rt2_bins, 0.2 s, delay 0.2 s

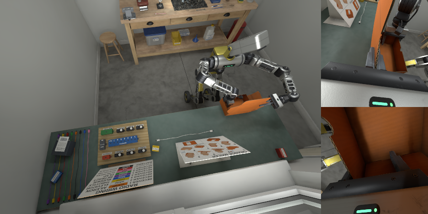R 430 -77 878, 0 14 -99, 100 -2 0, 80. L 542 111 1028, -1 -91 -42, -100 3 -5, 3. Base. Camera 840 -761 1941, -39 5 -92, 14 99 0

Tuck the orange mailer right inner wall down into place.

0 128 128 128 128 128 128 70 128 128 128 128 128 128 247 128 128 128
